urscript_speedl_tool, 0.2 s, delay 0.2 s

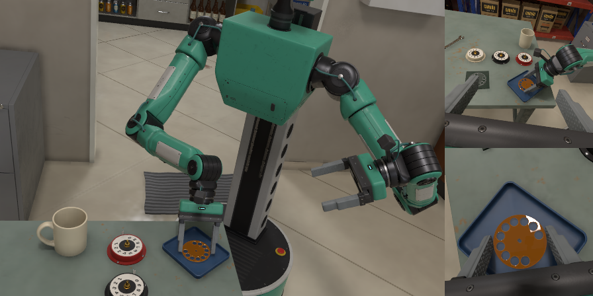R 67 802 823, 4 85 -52, -100 0 -8, 74. L 307 517 757, -89 45 -1, -2 -2 100, 110. Camera 822, 9 51 86, 99 -17 0

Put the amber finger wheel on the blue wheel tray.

speedl(in_tool([0.001, -0.003, 0.001, 0.00, 0.00, 0.00]), a=5) # right
rq_move(58) # right
speedl(in_tool([0.000, 0.000, 0.000, 0.00, 0.00, 0.00]), a=5) # left
rq_move(0) # left
